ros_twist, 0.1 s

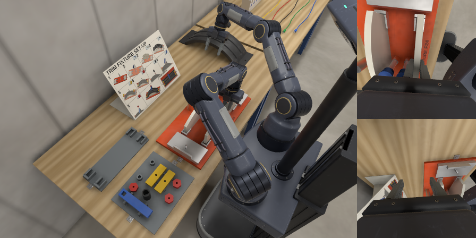R 575 -438 161, -1 43 -90, -100 0 1, 70. L 321 -162 114, 0 6 -100, -100 0 0, 15. Base. Camera 62 595 1046, 35 -48 -80, -81 -58 -1

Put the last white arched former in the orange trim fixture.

right_twist: {linear: {x: 0.000, y: 0.000, z: 0.000}, angular: {x: 0.00, y: 0.00, z: 0.00}}
right_gripper: {position: 0.070}
left_twist: {linear: {x: -0.009, y: 0.017, z: -0.036}, angular: {x: -0.05, y: -0.05, z: 0.00}}
left_gripper: {position: 0.000}
cmd_vel: {linear: {x: 0.000, y: 0.000}, angular: {z: 0.00}}
